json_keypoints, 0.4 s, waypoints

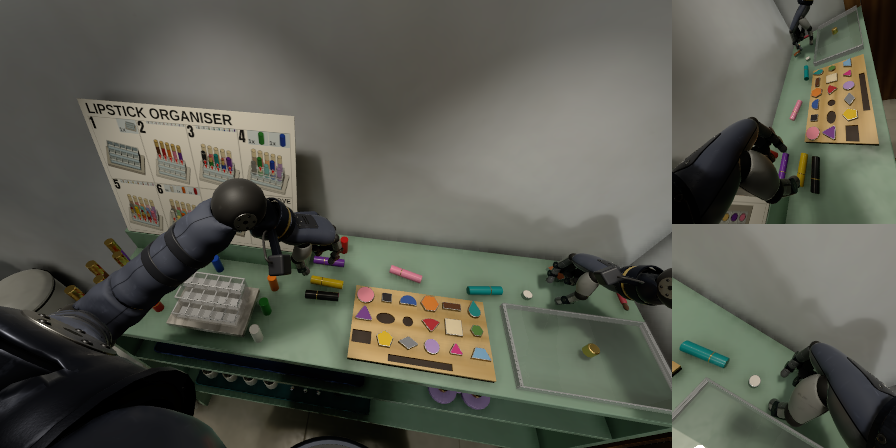R 621 -263 51, -7 19 -98, 94 33 0, 21, tips 15 21 124, 16 72 125, 6 43 74, -10 40 66, -21 39 60. L 409 199 147, 0 0 -100, -78 63 0, 24, tips 15 -20 124, 15 -74 125, 6 -44 74, -10 -40 66, -22 -39 59. Base. Camera 121 32 642, 60 27 -75, 41 -91 0
{"right": {"points": [629.7, -286.3, 168.5, 601.9, -270.1, 51.0, 640.8, -256.4, 51.0], "thumb": [15.4, 21.5, 124.4], "index": [15.5, 72.0, 125.4], "middle": [6.4, 43.4, 74.2], "ring": [-9.5, 40.2, 66.1], "little": [-21.0, 38.9, 59.6]}, "left": {"points": [409.5, 199.0, 267.2, 392.5, 213.2, 147.2, 426.4, 185.7, 147.1], "thumb": [15.5, -20.0, 124.4], "index": [15.3, -73.7, 125.4], "middle": [5.8, -43.7, 73.8], "ring": [-10.0, -39.9, 66.1], "little": [-21.6, -39.3, 59.3]}, "base": [0.0, 0.0, 0.000]}

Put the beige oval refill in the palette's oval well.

{"right": {"points": [710.3, -384.2, 146.9, 694.7, -335.8, 36.3, 735.3, -340.0, 36.3], "thumb": [15.5, 21.3, 124.4], "index": [15.5, 71.9, 125.4], "middle": [6.4, 43.3, 74.0], "ring": [-9.6, 40.2, 66.0], "little": [-20.7, 38.9, 59.6]}, "left": {"points": [409.7, 198.9, 267.0, 392.5, 213.3, 147.1, 426.8, 185.4, 146.9], "thumb": [15.6, -19.9, 124.4], "index": [15.2, -73.3, 125.4], "middle": [6.2, -43.8, 73.7], "little": [-21.4, -39.4, 59.3]}}
